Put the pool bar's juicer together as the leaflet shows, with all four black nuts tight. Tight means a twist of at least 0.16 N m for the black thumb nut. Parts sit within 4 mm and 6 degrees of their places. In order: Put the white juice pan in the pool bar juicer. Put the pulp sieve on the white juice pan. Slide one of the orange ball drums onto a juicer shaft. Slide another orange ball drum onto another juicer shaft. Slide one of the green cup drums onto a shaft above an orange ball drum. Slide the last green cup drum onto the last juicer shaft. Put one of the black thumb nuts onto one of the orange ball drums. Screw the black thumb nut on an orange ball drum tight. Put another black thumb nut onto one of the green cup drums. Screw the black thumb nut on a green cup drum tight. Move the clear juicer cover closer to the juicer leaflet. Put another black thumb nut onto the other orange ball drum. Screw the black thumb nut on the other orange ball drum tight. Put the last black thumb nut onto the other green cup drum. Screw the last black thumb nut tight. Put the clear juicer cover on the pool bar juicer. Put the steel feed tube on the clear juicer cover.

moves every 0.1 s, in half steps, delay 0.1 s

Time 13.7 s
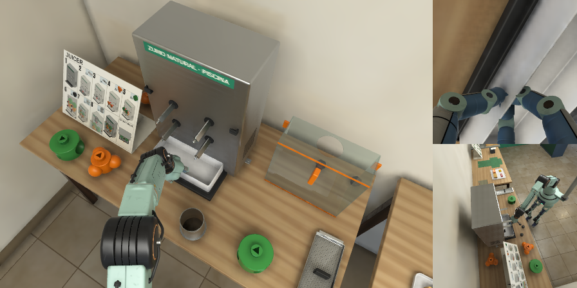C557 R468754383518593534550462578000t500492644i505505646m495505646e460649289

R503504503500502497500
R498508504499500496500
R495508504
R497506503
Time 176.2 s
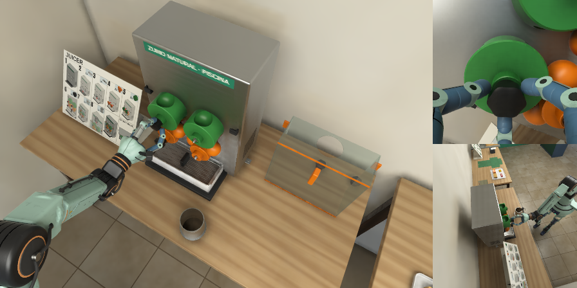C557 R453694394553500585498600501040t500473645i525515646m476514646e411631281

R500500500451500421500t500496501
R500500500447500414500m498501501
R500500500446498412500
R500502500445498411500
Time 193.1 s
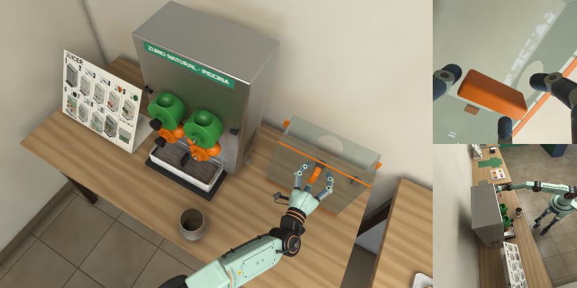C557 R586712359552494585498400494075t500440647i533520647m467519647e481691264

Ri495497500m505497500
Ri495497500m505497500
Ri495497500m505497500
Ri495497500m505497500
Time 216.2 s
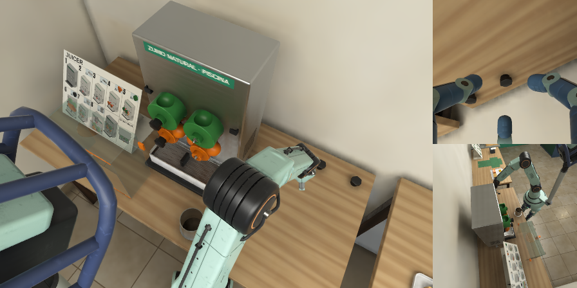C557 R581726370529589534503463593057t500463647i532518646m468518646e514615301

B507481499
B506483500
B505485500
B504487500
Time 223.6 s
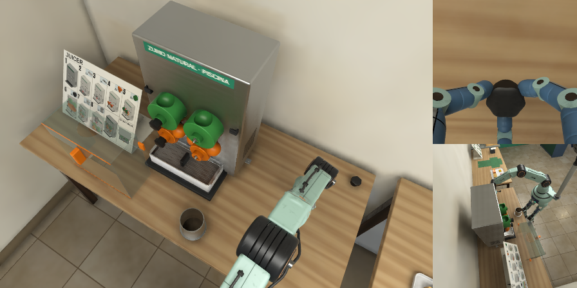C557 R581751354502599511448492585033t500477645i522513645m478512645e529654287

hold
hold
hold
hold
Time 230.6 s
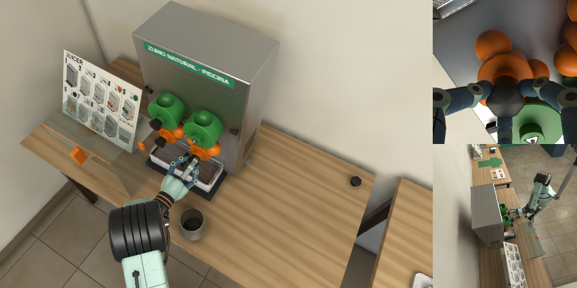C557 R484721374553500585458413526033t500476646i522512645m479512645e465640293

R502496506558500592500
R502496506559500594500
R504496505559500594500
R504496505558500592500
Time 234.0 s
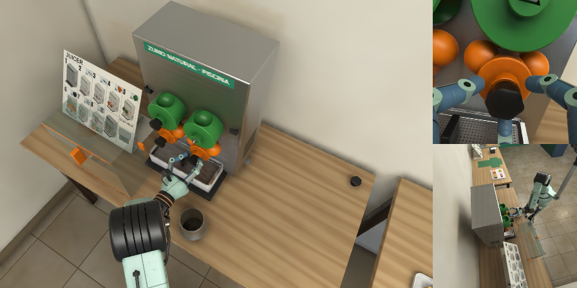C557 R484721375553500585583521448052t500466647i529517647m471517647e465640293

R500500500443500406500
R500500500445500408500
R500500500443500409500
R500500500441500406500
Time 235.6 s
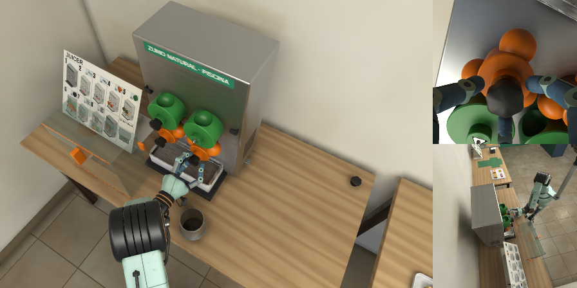C557 R484721375553500585415498553052t500466647i529517647m471517647e465640293

R500500500466500445500
hold
hold
hold
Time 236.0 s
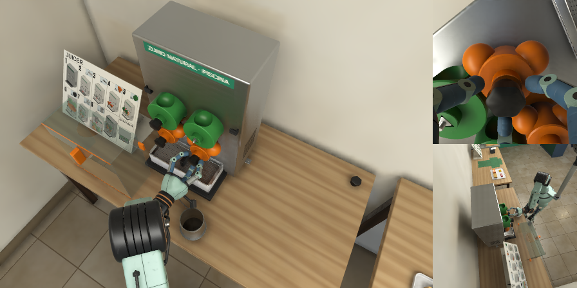C557 R484721375553500585424545547052t500466647i529517647m471517647e465640293

Rt500512500i490494500m510494500
Rt500507498i491495497m509495497
Rt500503500i496498500m503498500
Rt500500501i500499500m504498500
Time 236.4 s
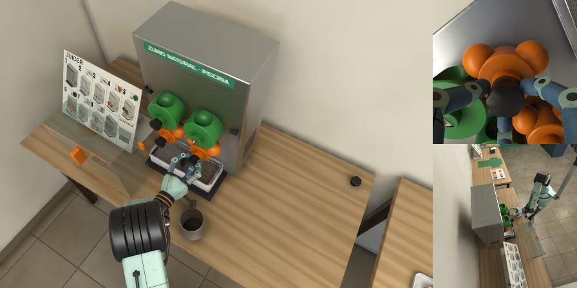C557 R484721375553500585424545548037t500473646i524514646m478513646e465640293

Rt500510497i487493495m511494496
Rt500521491i475485486m524486487
Rt500523488i470483482m528484482
Rt500518492i476486487m522487487
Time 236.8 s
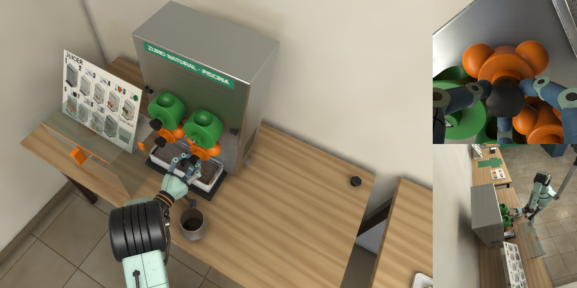C557 R484721375553500585424545548034t500476646i523513646m479512646e465640293

R499500498513500521500t500518492i475485486m524487487
R499500498535500557500t500521490i472483483m527485484
R499500498551500580500t500524488i469482480m529483481
R499500498556500589500t500525487i467482478m530483479
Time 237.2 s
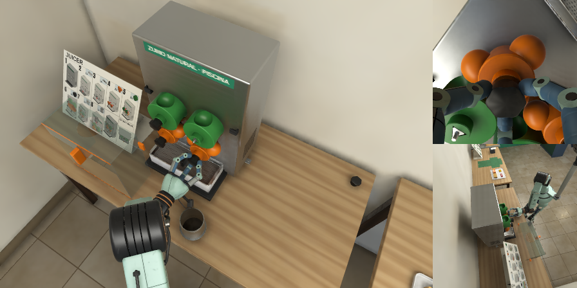C557 R484721375553499585416513553033t500476646i523513646m480512645e465640293

R499500498556500589500m530483480
R499500498555500592500i467482479
R499500498557498591500
R497500500556500589500
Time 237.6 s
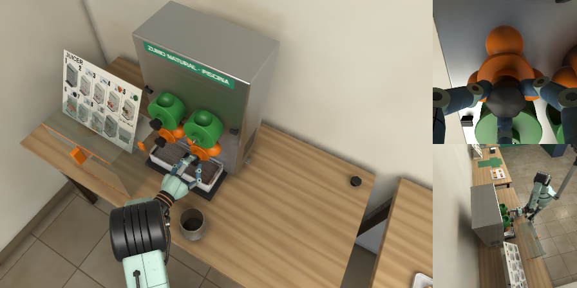C557 R485721375553500585434437541033t500476646i523513646m480512645e465640293

R497498500556500589500
R496498498556500589500
R496498498556500589500
R496498498556500589500
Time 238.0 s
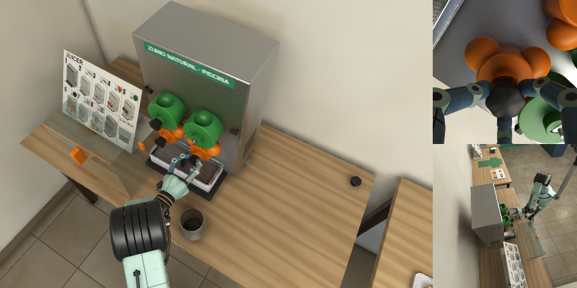C557 R485721375553500585501400499033t500476646i522513646m479511645e465640293

R497496500556500589500
R497496500557500588500
R496496498558500590500
R496496498557500591500
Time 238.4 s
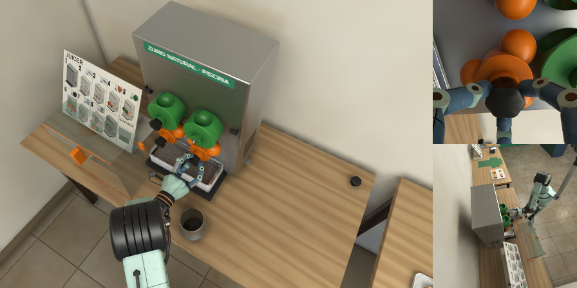C557 R484721375553500585562431461033t500476646i522513646m479511646e465640293

R497496497557500591500
R497496497557500591500m532484478
R497496497557500591500
R497496497557500591500
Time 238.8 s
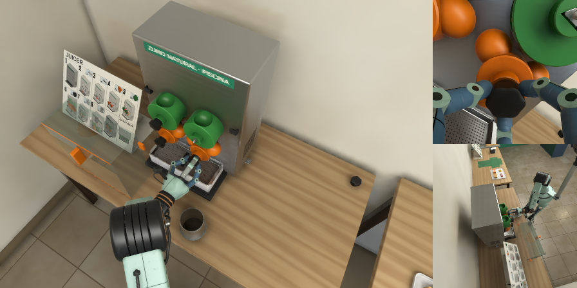C557 R484722375553500585585495447033t500476645i522513646m479511646e465640293

R497496497556502589500
R499496496556502589500
R499496496557500591500
R499496496557500591500
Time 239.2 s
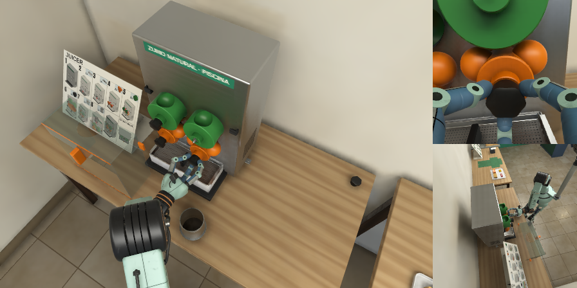C557 R484721376553500585562569462033t500476645i522513646m479512646e465640293

R499496496556502589500
R499496496556502589500
R499498496544500570500
R500498494521500534500
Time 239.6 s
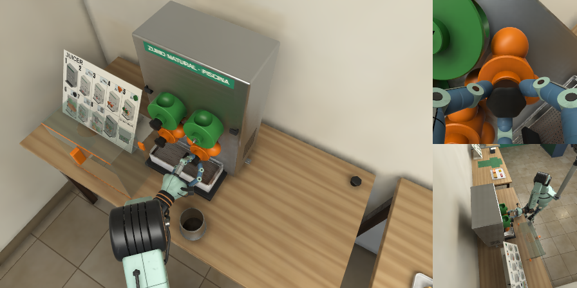C557 R484721376553499585503600499033t500476645i522513646m480512646e465640293

hold
hold
R500498497499500498500t500518491i475485485m525487485
R500498497499500496500t500506498i491494497m509495497
R500498497498502494500t500499500i501500500m499500500
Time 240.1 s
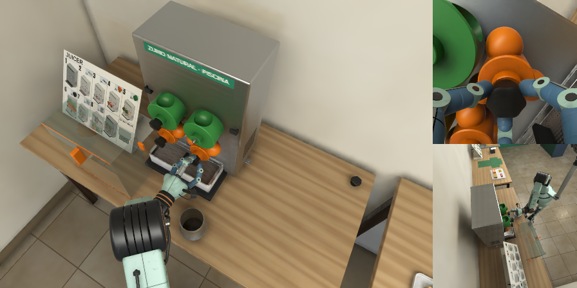C557 R484721376552500585495600504033t500476645i522514646m479512646e465640293

R500498497495502491500t500497500i503501500m498501500
R500498497487500479500t500495500i504502500m497502500
R502500499477500461500t500492501i506502500m494504500
R502500499461500436500m493505500
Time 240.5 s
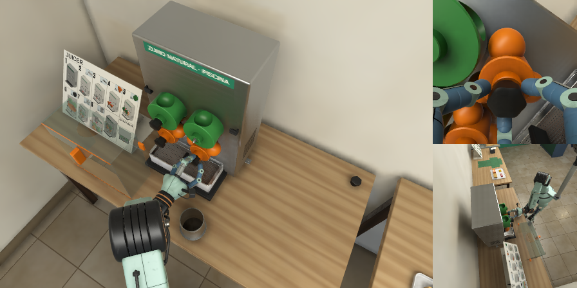C557 R484721375553499585503600499040t500473646i525515646m476513646e465640293

R500500500448500418500i503501500m495503500
R500500500444500411500m498501500
R500500500443500406500
R500500500443500406500
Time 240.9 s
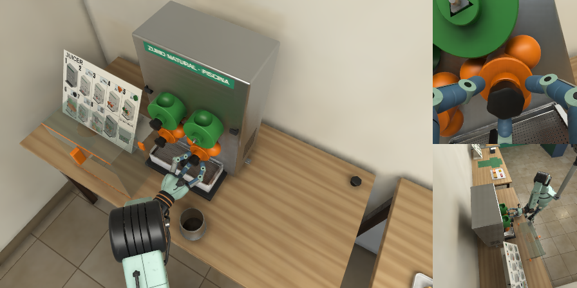C557 R484721375553500585555576466052t500467647i529517647m470517646e465640293

R500500500443500409500
R500500500443500406500
R500500500445500408500
R500500500443500409500
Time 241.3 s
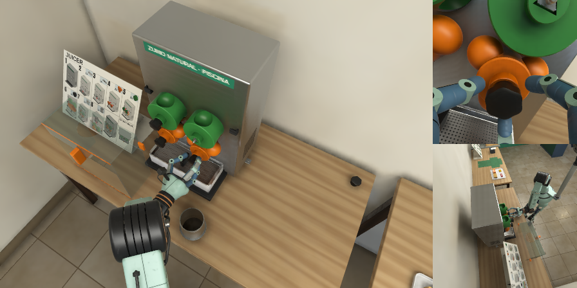C557 R484721375553499585585502447052t500467647i529517647m470517646e465640293

R500500500441500406500
R500500500443500406500
R500500500443500406500
R500500500442500408500
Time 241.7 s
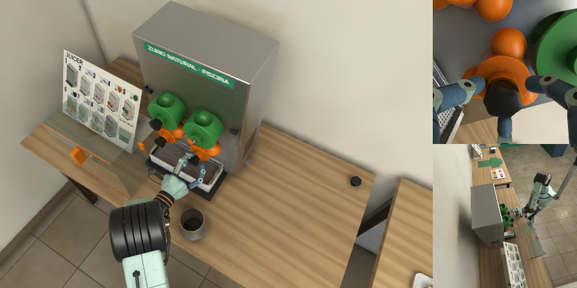C557 R484721375553499585558428463052t500467647i529517647m470517646e465640293

R500500500442500408500
R500500500445500408500
R500500500445500408500
R500500500442500408500
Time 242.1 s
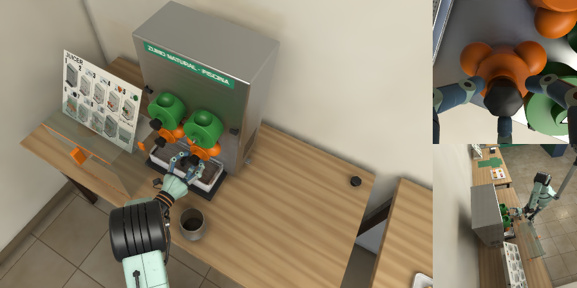C557 R484721375553499585493400503052t500467647i529517647m470517646e465640293

R500500500441500406500
R500500500443500406500
R500500500443500406500
R500500500443500406500
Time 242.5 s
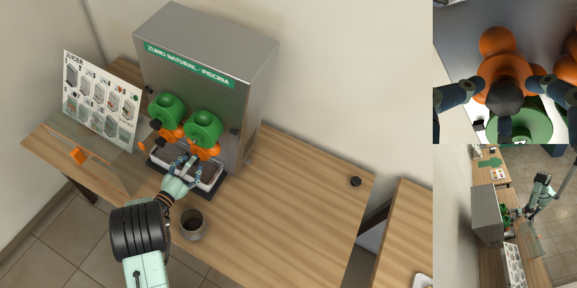C557 R484721375553499585428447545052t500467647i529517647m470517646e465640293

R500500500443500406500
R500500500443502406500
R500500500448502415500
R498500501469500448500
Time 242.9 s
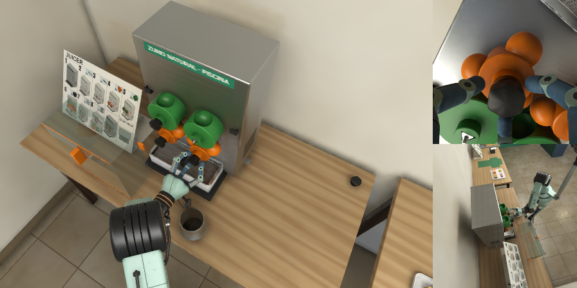C557 R484721375553499585417518552052t500467647i529517647m470517646e465640293

hold
R500500500499500498500
hold
Rt500506500i495497500m505497500
Rt500511500i490494500m510494500
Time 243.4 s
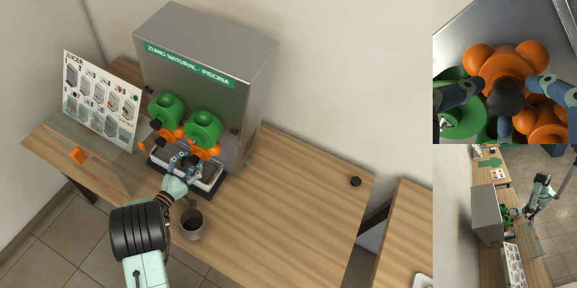C557 R484721375553499585424544548052t500467647i529517647m470517646e465640293

Rm510494500
Rt500507498i491495497m508495497
Rt500513493i482489490m516491491
Rt500518491i476486486m521488488
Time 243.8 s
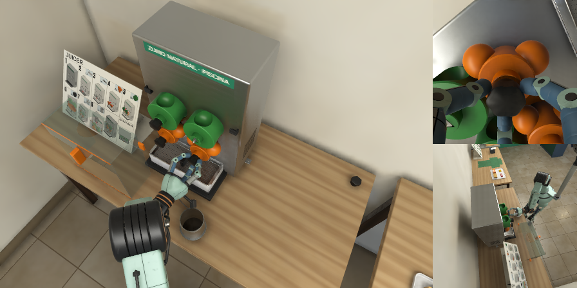C557 R484721375553499585424544548036t500475647i524514647m478512647e465640293

R500500500504500505500t500519491i475485486m521488488
R499500498524500537500t500517492i477487487m519489489
R499500498544500573500
R499500498554500588500t500518491i476486486m521489488
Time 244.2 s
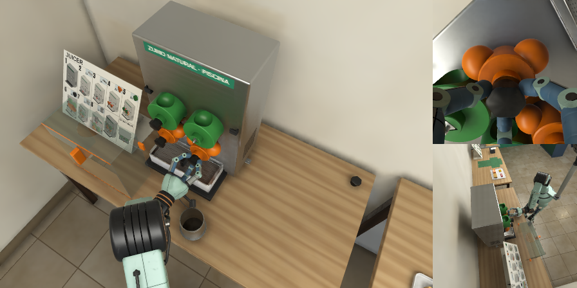C557 R484721375553499585420531551033t500476646i523513646m479512645e465640293

R499500498557500591500t500521490i473484484m524487486
R499500498556498589500t500523488i470482481m527486483
R499500498554498588500t500525487i469482479m528485482
R497498500554500591500
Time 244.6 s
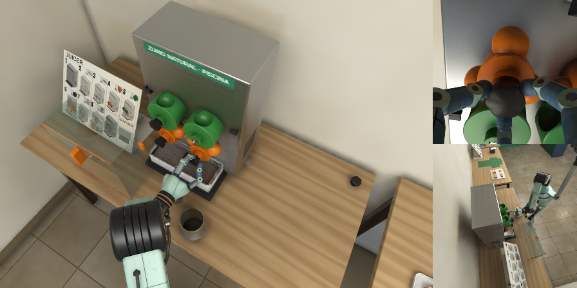C557 R485721375553499585425454547033t500476646i523513646m479511645e465640293

R497498500554500591500t500524487
R496498498554500588500
R496498498557500588500
R496498498558500590500
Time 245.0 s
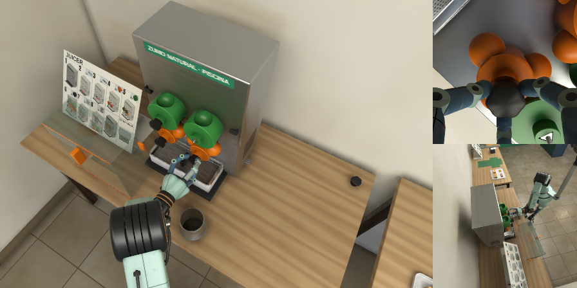C557 R485721375553500585476404515033t500476645i522513645m479511645e465640293

R496496498556500589500
R496496498557500591500
R497496497556500589500i470481480m529486482
R497496497557500588500
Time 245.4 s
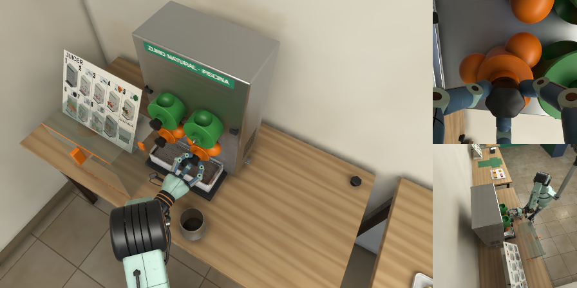C557 R485721375553500585549418469033t500476645i522513645m479511645e465640293

R497496497558500590500
R497496497558500592500
R497494497556500589500
R497494497556500589500
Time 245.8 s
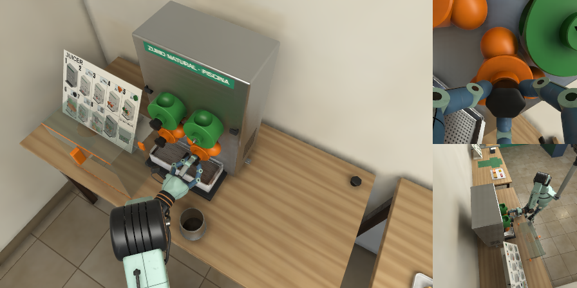C557 R484722376553500585582476449033t500476645i522513645m479511645e465640293

R499496496557500591500
R499496496557502591500
R499496496556502589500
R499496496556500589500
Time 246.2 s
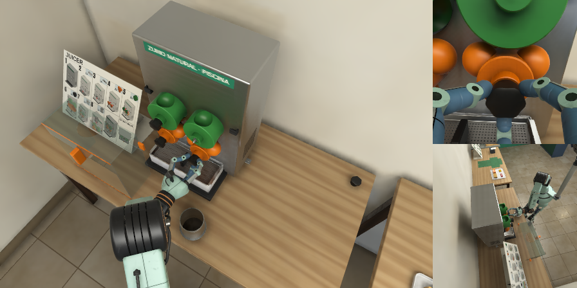C557 R484721376553500585572554455033t500476645i522513645m479511645e465640293

R499496496556500589500
R499496496557502591500i471480480m529486482
R499498496552502582500
R500498494533500554500
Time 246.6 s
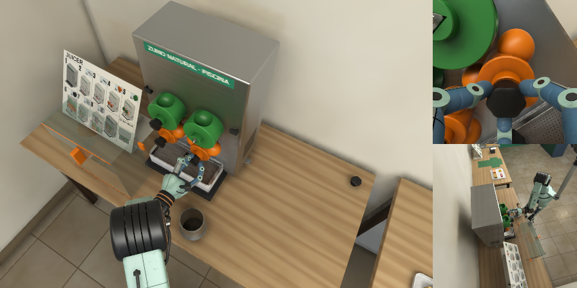C557 R484721376553500585510599494033t500476645i522513646m479512645e465640293

R500498494511500519500
hold
hold
R499498496500502497500t500512495i483489492m516492493
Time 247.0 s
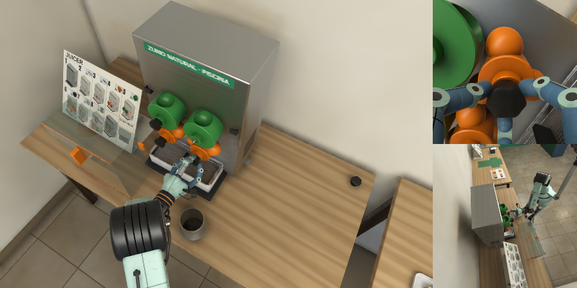C557 R484721376553500585494600504033t500476645i522513646m479512645e465640293

R500498497499502496500t500501500i499500500m501500500
R502498496498500494500t500498500i502501500m498501500
R502498496495500491500t500496500i503501500m497502500
R502500499487500479500t500493500i505502500m495503500
